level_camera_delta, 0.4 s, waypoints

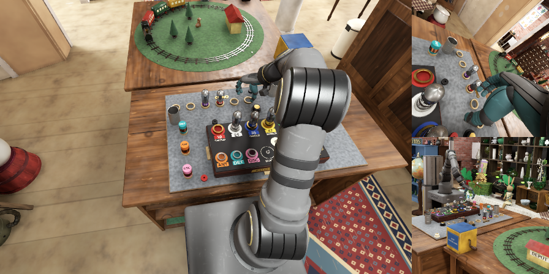R 150 540 549, 1 100 0, -69 0 72, 47, tips 13 10 104, 18 69 105, 3 69 105. Base. Head -9 56. Camera 725, 0 83 56, 100 0 0

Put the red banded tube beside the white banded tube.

R416570617500481501501t500500500i500500500m500500500 B500500500
